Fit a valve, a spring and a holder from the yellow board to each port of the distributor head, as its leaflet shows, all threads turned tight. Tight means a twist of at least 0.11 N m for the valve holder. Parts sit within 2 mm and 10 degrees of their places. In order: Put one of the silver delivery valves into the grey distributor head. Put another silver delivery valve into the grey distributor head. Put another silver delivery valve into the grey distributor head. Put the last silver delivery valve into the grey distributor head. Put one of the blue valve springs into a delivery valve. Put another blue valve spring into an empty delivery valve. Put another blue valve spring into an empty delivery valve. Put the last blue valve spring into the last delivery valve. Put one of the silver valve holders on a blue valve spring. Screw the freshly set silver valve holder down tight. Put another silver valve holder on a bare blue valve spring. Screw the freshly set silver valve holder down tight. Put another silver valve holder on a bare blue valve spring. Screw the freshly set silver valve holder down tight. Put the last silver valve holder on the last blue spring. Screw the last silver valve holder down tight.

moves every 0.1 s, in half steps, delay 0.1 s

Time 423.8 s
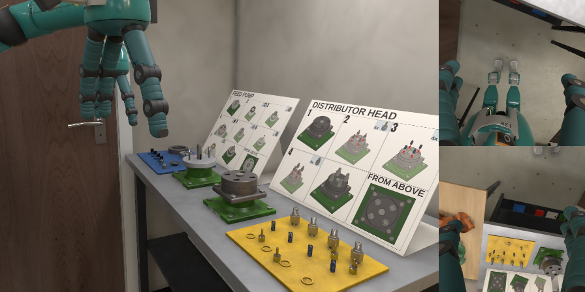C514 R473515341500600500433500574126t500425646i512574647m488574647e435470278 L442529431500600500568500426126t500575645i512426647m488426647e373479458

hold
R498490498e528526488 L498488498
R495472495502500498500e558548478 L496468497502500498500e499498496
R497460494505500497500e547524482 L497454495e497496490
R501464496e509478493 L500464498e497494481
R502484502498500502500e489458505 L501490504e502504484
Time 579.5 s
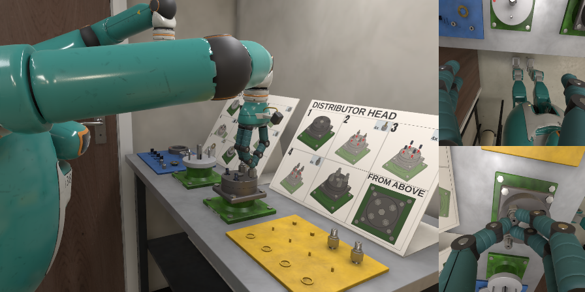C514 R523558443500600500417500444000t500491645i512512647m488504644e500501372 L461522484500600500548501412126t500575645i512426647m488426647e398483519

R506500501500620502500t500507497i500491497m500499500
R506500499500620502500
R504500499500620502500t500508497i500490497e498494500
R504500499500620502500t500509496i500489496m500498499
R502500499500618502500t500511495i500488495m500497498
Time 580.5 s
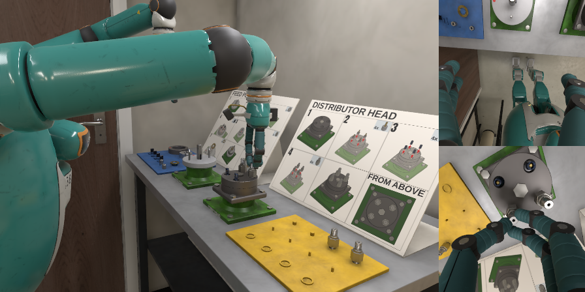C514 R524558441500600500503500600000t500492645i512512647m488501643e500499371 L461521484500600501548501412126t500575645i512426647m488426647e398483519

R499500498500620500500
R499500498500620500500
R498500500500620502500e499486498
R498500500500620502500
R498500501500620500500
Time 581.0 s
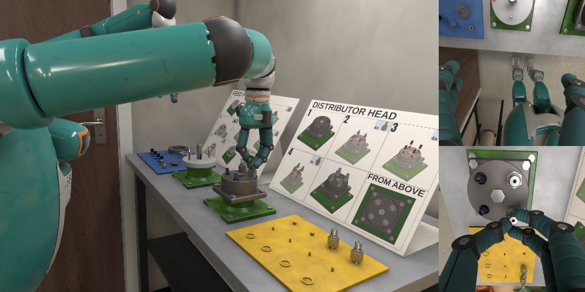C514 R523558440500600500590500543000t500492645i512511647m488501643e500496370 L461522484500600500548501412126t500575645i512426647m488426647e398483519

R498500501500620500500
R500500502500620502500e495486503
R499500504500620502500
R499500504500620500500
R499502504500620502500e494488507
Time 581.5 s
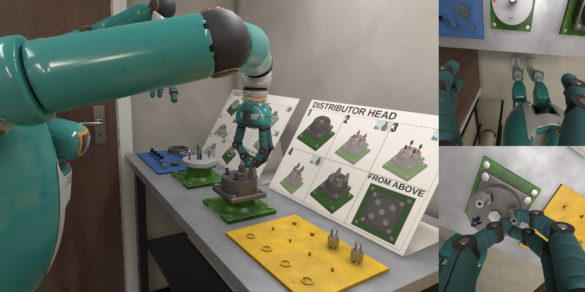C514 R522558441500600500579500439000t500492645i512511647m488501643e499493370 L461521484500600501548501412126t500575645i512426647m488426647e398483519

R501500504500620502500
R501500504498612501500
R500502502500572502500
Rt500511495i500488496m500499500
R500500498500504500500t500507497i500491497m500502501
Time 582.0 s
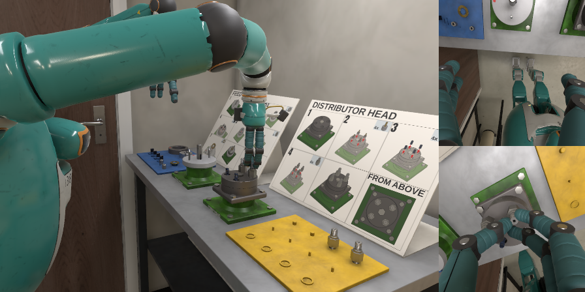C514 R522558442500600501505501400000t500492645i512511647m488501643e498491372 L461522484500600500548501412126t500575645i512426647m488426647e398483519

Rt500508496i500490496m500501500
Rt500507497i500492497
Rt500503499i500497499m500499500
Rt500499500i500501500m500499500
Rt500498500i500502500m500502500
Rt500497500i500504500m500504500
Rt500497499i500504500m500505500
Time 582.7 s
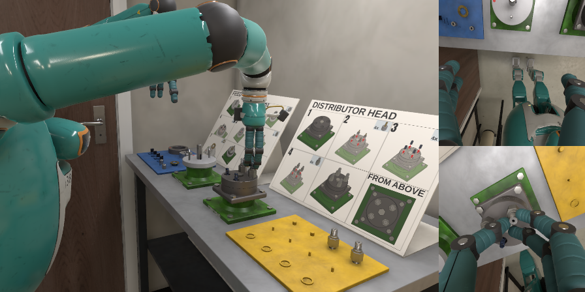C514 R522558442500600500504500400002t500489646i512513647m488503644e498491372 L461522484500600500548501412126t500575645i512426647m488426647e398483519

Rt500493499i500505499m500509501
Ri500501499m500509502
Rt500496500m500508502
Rm500505502
R500500500500492500500m500503501
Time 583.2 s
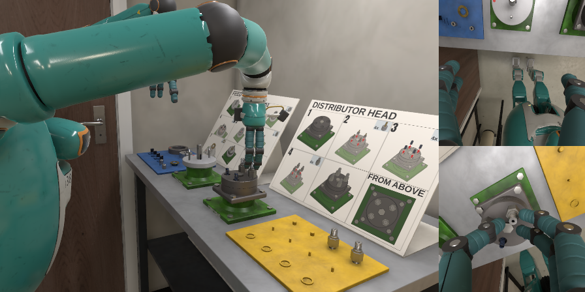C514 R522558442500600500504500400015t500483645i512517647m488513646e498491372 L461521484500600501548501412126t500575645i512426647m488426647e398483519

R499500498500452500500
R499498496500410498500e504502493
R501498494500388498500
R503498495500384498500
R503500495500384498500e504510493
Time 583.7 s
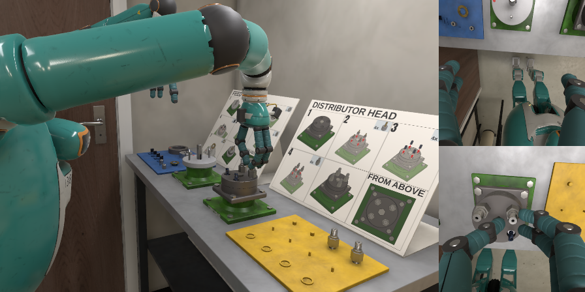C514 R522558441500600500565500424016t500483645i512516646m488515646e498492371 L461522484500600500548501412126t500575645i512426647m488426647e398483519

R505500497500384498500
R505500497500384498500
R505502497500384500500e502510499
R506500499500382500500
R506498501500382498500
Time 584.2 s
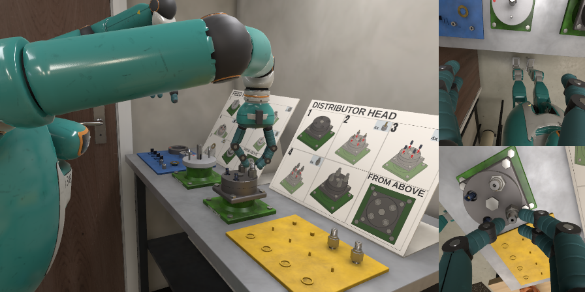C514 R523558440500600500598500520016t500483645i512516646m488515646e499495369 L461522484500600501548501412126t500575645i512426647m488426647e398483519

R506500501500384498500e501508502
R505500503500384498500
R505500505500384498500
R503500505500384498500e499508506
R501500504500384498500
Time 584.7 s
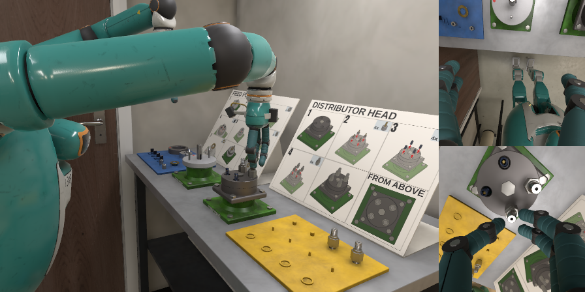C514 R525558441500600500529500596016t500483645i512516646m488515646e500498370 L461522484500600501548501412126t500575645i512426647m488426647e398483519

R501500506500384498500
R501502506500382498500e501506506
R499500506500382498500
R497500503500384498500
R497500505500384498500e499504504
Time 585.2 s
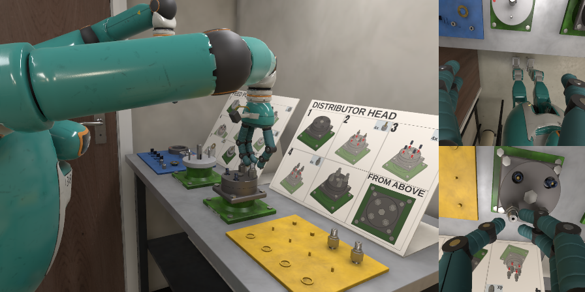C514 R525558442500600500429500571016t500483645i512516646m488515646e500499372 L461522484500600500548501412126t500575645i512426647m488426647e399483519

R495500503500384498500
R495500503500384498500
R496502501500384498500e500504500
R494502501500382498500
R494500499500382498500
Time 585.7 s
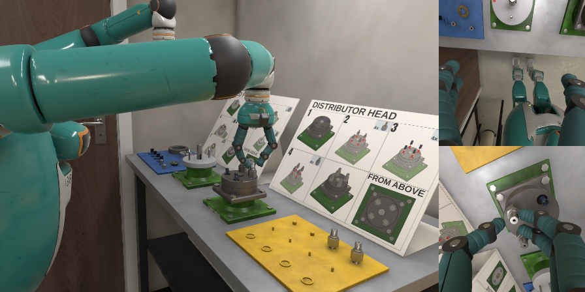C514 R523558443500600500404500472016t500483645i512516646m488515646e500501372 L461521484500600501548501412126t500575645i512426647m488426647e398483519

R495502497500392498500t500504500i500496500m500496500
R496500499500432498500i500495500m500495500e500498498
R500498500500474500500t500505500
Rt500505500i500495500m500495500
Rt500505500i500500499m500495500
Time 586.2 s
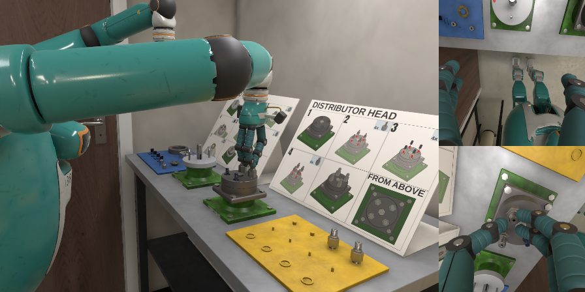C514 R523558442500600500440500420008t500487645i512513647m488511646e500501371 L461521484500600501548501412126t500575645i512426647m488426647e398483519

R500502500t500505500m500495500
Rt500502500i500501500m500495500
Rt500503499i500494499m500498499
Rt500506497i500491498m500497498
Rt500509496i500489497m500496497
R500500500500508500500t500506496i500492497m500498498
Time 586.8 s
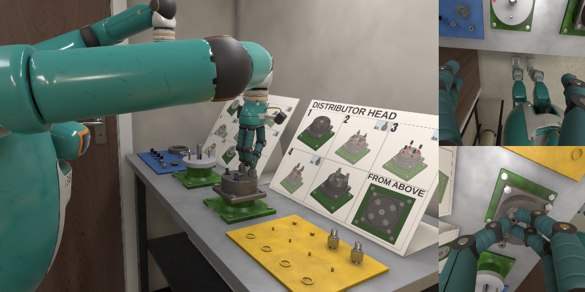C514 R523558443500600500439500420001t500491645i512512647m488505646e500502371 L461522484500600500548501412126t500575645i512426647m488426647e398483519

R502500500500544500500t500505498i500493498m500499500
R503500503500584502500
R503500503500604502500e499494504
R506500501500608502500
R506500499500608502500
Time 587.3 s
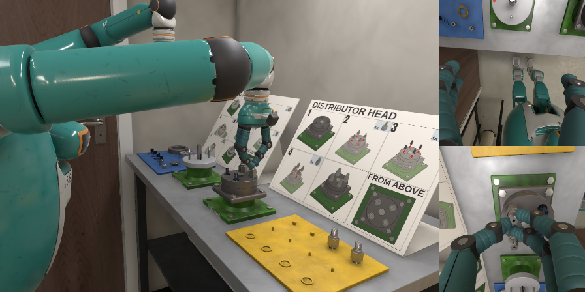C514 R523558443500600500408500461000t500491645i512512647m488503645e500501372 L461521484500600501548501412126t500575645i512426647m488426647e398483519

R504500499500610502500t500506497i500492497
R504500499500610502500t500507497i500491497m500498499e498492500
R504500499500608502500
R504500499500608500500t500508497
R503502497500608500500t500509496i500490496m500497499e500492498
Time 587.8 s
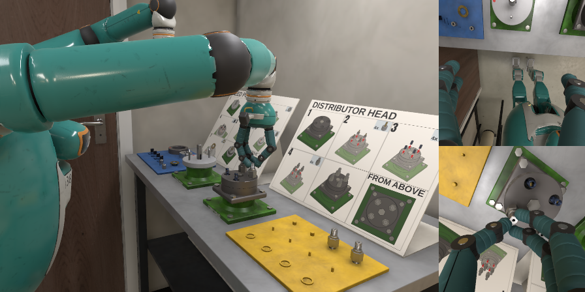C514 R524558442500600500417500556000t500491645i512512647m488502645e499500372 L461521484500600501548501412126t500575645i512426647m488426647e398483519

R503500497500608502500t500511495i500489495m500496498
R503500497500610502500t500512494i500488495m500496498
R501502496500610502500t500513494i500487495m500496498
R500500498500602502500i500488495e501490496
R502500500500564500500
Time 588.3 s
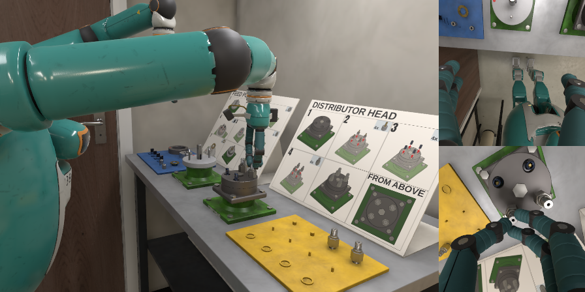C514 R524558441500600500503500600000t500492645i512511647m488501644e500499371 L461522484500600501548501412126t500575645i512426647m488426647e398483519

R502500500500524500500
hold
hold
R500500500
hold
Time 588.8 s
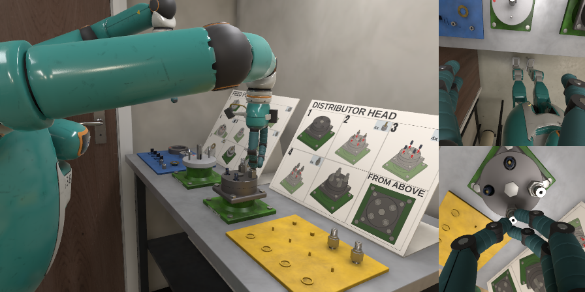C514 R524558440500600500531500595000t500492645i512511647m488501644e500498370 L461521484500600501548501412126t500575645i512426647m488426647e398483519

hold
hold
R500500500
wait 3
Rt500511494
Rt500506497i500494498m500498499
Rt500499500i500501500m500501500
Rt500498500i500502500m500502500
Rt500497500i500503500m500503500
Rt500497500i500503500m500504500
Rt500491500i500508499m500512501
Rt500489500i500509499m500516502
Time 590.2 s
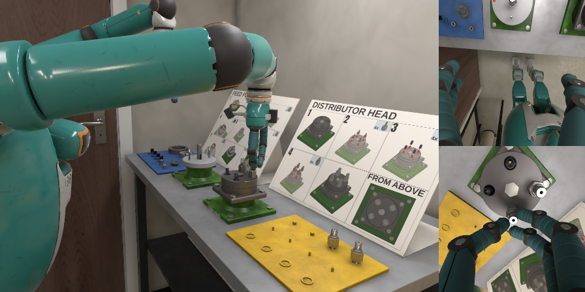C514 R524558440500600500531500595005t500488645i512515647m488504644e500498370 L461522484500600500548501412126t500575645i512426647m488426647e398483519

Rt500491500i500505499m500514502
Ri500502500m500510502
hold
R497502503
R494508507
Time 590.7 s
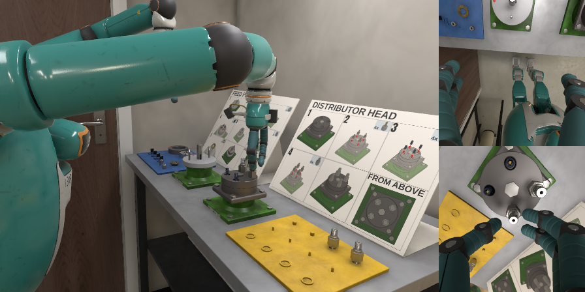C514 R524558440500600500531500595026t500478645i512521646m488520646e500498370 L461522484500600501548501412126t500575645i512426647m488426647e398483519

R494514507
R497520503
R500518500
R500516500
R500510500
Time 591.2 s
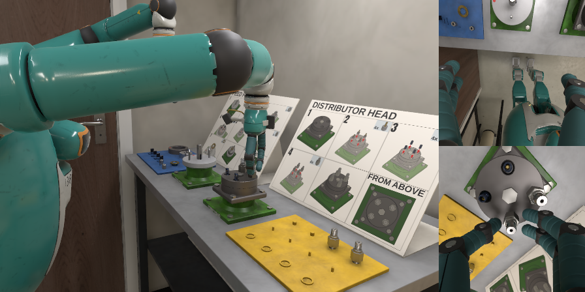C514 R523562441500600500531500595026t500478645i512521646m488520647e500500371 L461522484500600500548501412126t500575645i512426647m488426647e398483519

hold
hold
Rt500504500i500496500m500495500
hold
Rt500504500i500495500m500495500
Rt500499500i500495500m500495500
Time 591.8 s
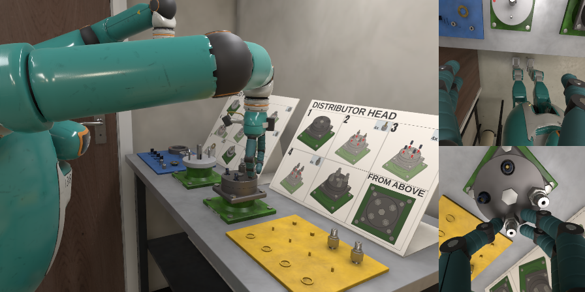C514 R523563441500600500531500595020t500480645i512518646m488517647e500500371 L461521484500600501548501412126t500575645i512426647m488426647e398483519

Rt500499500i500495500m500495500
Ri500495500m500495500
Ri500495500m500495500
Ri500495500m500498500
Ri500495500m500500499
Ri500498500m500500499
Rt500509497i500494497m500492497
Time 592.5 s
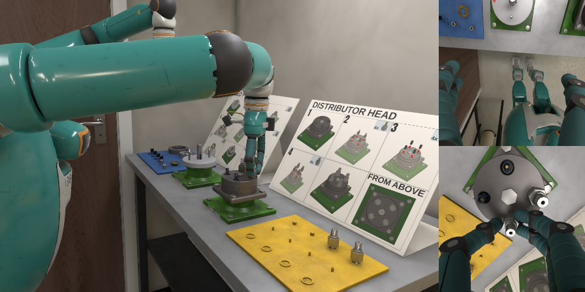C514 R523563442500600500531500595015t500479646i512510647m488512647e500500371 L461522484500600500548501412126t500575645i512426647m488426647e398483519

Rt500518493i500488494m500485494
R500500498500504500500i500488494
R500500500500516500500t500515494
R502500500500528500500
R500500500500532500500
R500500498500534500500i500490496
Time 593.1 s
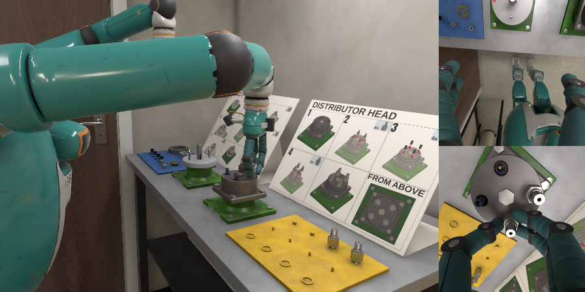C514 R523563442500600500544500590010t500482645i512508646m488510646e500500371 L461521484500600501548501412126t500575645i512426647m488426647e398483519

R500498498500534500500
R500498500500534500500t500517493i500489495m500484493
R500498500500534502500t500518492i500488494m500482492e498492501
R500498500500534502500t500520490i500486493m500481491
R500498500500534500500
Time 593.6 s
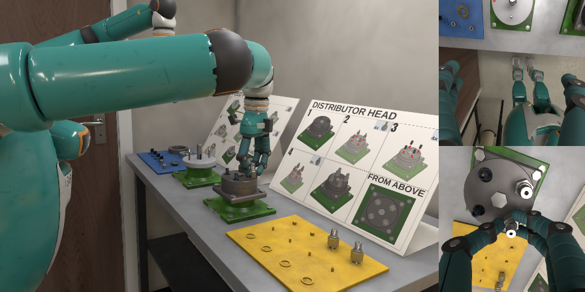C514 R523563441500600500569500572008t500483645i512507645m488510646e500500371 L461522484500600501548501412126t500575645i512426647m488426647e398483519

R500498500500534500500t500520490
R500498500500534500500t500520491
R500498500500534500500
R500498500500534500500
R500498500500532502500
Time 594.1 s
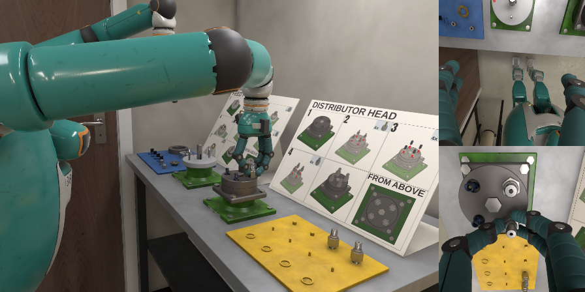C514 R523563441501600500588499548007t500484644i512507645m488510646e500499371 L461521484500600501548501412126t500575645i512426647m488426647e398483519

R500498498500524502500
R500498500500516500500
R500498500500512500500
R500498498500512500500i500488495m500480491
R500498498500512500500
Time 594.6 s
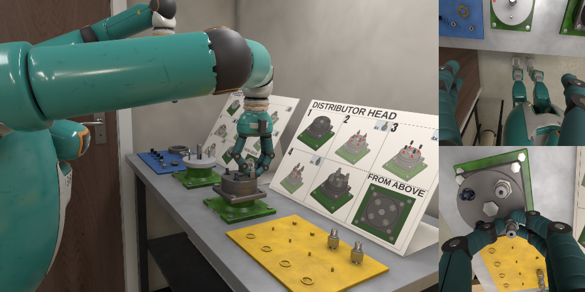C514 R523563442500600500595500532007t500484644i512506645m488510646e500499371 L461521484500600501548501412126t500575645i512426647m488426647e398483519

R500500500500496500500
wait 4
Rt500510496i500494497m500489496
Rt500499500i500499500m500499500
Rt500498500i500502500m500501500
Rt500498500i500503500m500503500
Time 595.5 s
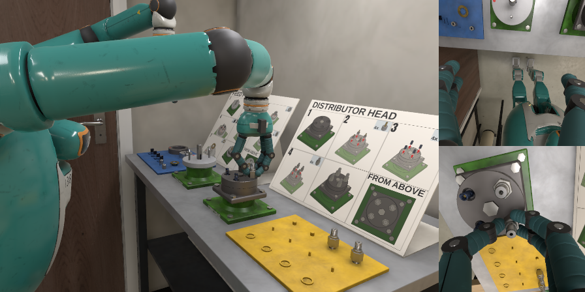C514 R523563442501600500595499533009t500483645i512506646m488510647e500499371 L461522484500600500548501412126t500575645i512426647m488426647e398483519

Rt500497500i500505500m500504500
Rt500494500i500512500m500509499
Ri500515500m500510499
Rt500498501i500515501m500508500
Rt500502501i500507501m500503501
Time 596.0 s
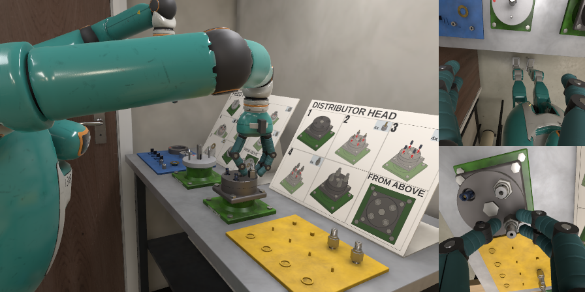C514 R523563442500600500595500532024t500476645i512516646m488518646e500499371 L461522484500600500548501412126t500575645i512426647m488426647e398483519

Ri500501501
Rm500499500
Ri500498500
R502486499
R506464493
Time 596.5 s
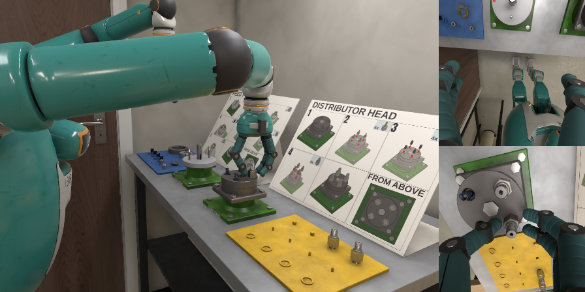C514 R523563441500600500595500532026t500478646i512522647m488521647e500499371 L461522484500600500548501412126t500575645i512426647m488426647e398483519

R517450479500490500500
R532454458500472500500
R547470441500444500500t500502500i500499500
R555492433500414498500t500507498i500495499m500495499e511500451
R557508431500396498500t500501500i500498500m500499500e511508453
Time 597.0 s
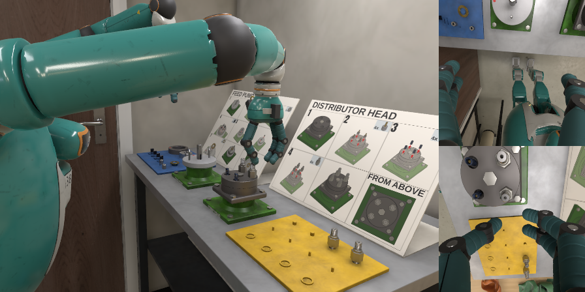C514 R529553433500600500586500552026t500479646i512521647m488521646e501496364 L461521484500600500548501412126t500575645i512426647m488426647e398483519

R555518433500390498500t500509497i500493498m500493498e510514457
R552524434500390498500t500499500i500501500m500501500e509520461
R552530436500390498500t500506498i500495499m500496499e508522465
R554532437499390498500t500498501i500501501m500502501e507522469
R552534436499388498500t500503500i500497500m500498500e504524472
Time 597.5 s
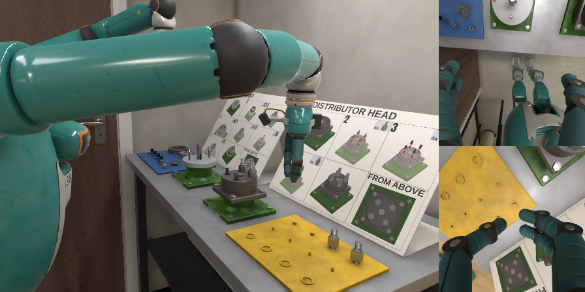C514 R544558415500600501504499600016t500484644i512517646m488517646e503500353 L461521484500600500548501412126t500575645i512426647m488426647e398483519

R552534438500390498500t500506498i500495499m500495499e504524474
R551532440500392498500t500497501i500501500m500500501e501520478
R546538443500396498500i500502501e502524484
R537534457500424498500e501520488
R523534471500456498500
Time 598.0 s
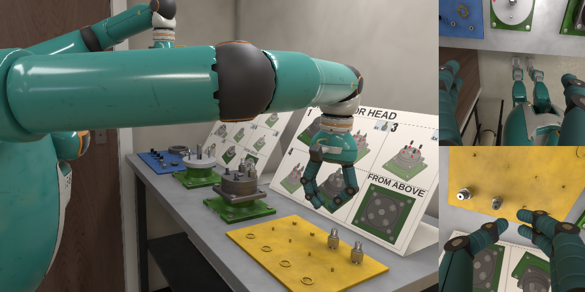C514 R557568398499600500419500558014t500485644i512515646m488516646e504506346 L461522484500600500548501412126t500575645i512426647m488426647e398483519

R509528486
R505508495500494498500
hold
hold
R495512503
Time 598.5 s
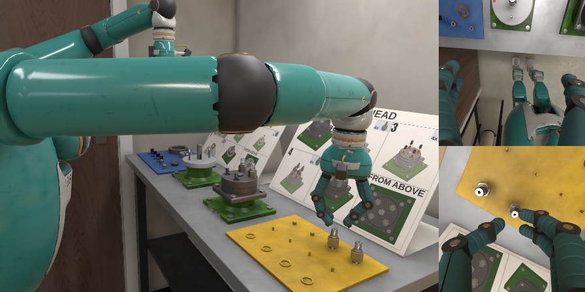C514 R560572394500600500408500540017t500482645i512517647m488517647e504509345 L461521484500600501548501412126t500575645i512426647m488426647e398483519

R495522503
R498526501
R498522501
R498514501
hold
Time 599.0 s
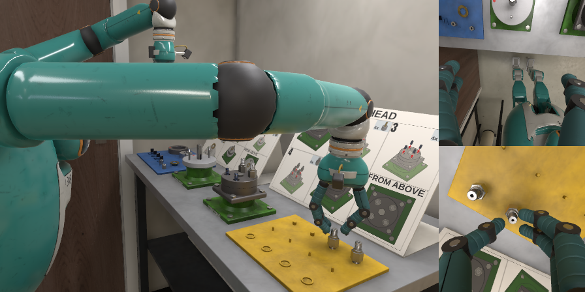C514 R559577395500600500408500540017t500482645i512517647m488517647e504511345 L461522484500600500548501412126t500575645i512426647m488426647e398483519

hold
Rt500503500i500495500m500495500
Rt500504500
Rt500504500i500495500m500494500
Rt500504501i500494500m500494500
Rt500504500i500494500m500494500
